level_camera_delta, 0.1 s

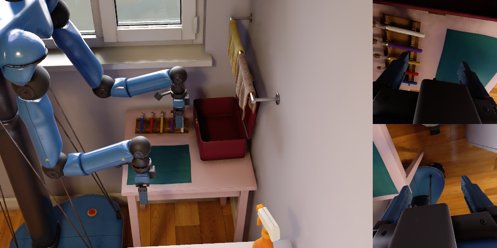R -157 1328 1147, 0 100 0, 5 0 -100, 94. L -34 1327 1565, 0 100 0, 5 0 -100, 94. Base. Camera 1468, 0 66 75, 100 0 0

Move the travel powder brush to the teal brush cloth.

R500516500 L500516500 B500500500
